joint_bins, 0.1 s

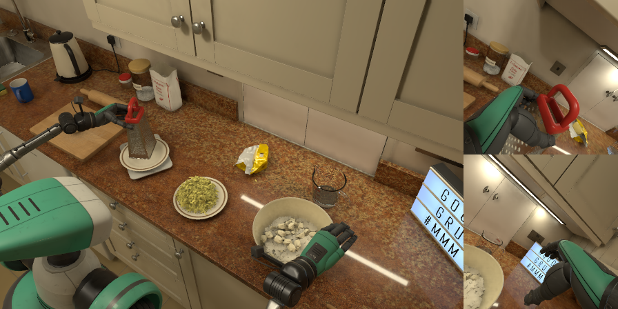R joints -36 69 86 115 -108 53 -164, 479 -530 244, 63 -11 -77, 76 -14 64, 89, tips 15 -5 125, 21 99 126, 4 99 125, -12 100 122, -28 100 105. L joints 71 89 -44 113 93 -30 81, 585 295 213, 45 -82 -34, -88 -48 0, 75, tips 15 -1 125, 21 -94 128, 3 -89 125, -12 -91 122, -27 -92 108. Torso joints 177. Camera -68 -662 1082, 56 44 -70, 58 -81 -4

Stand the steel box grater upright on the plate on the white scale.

128 128 128 128 128 128 128 238 128 128 128 128 128 128 128 128 128 128 128 128 128 128 128 128 128 128 128 128 129 128 161 128 128 128 128 128 128 128 128 128 128 128 128 128 128 128 128
